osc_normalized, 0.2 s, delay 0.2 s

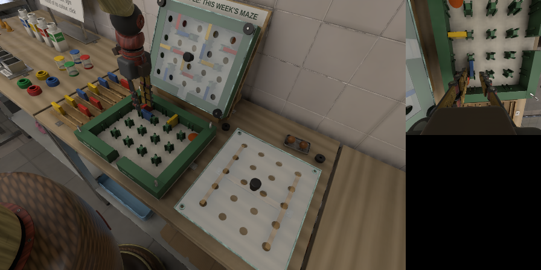R 516 237 952, -4 -1 -100, -99 -13 4, 32. Base. Camera 220 -294 1453, 51 41 -76, 67 -74 5

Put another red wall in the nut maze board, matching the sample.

[-0.148, 0.305, 0.016, -0.002, -0.010, -0.001, 0.52, 0.000, 0.000, 0.000]
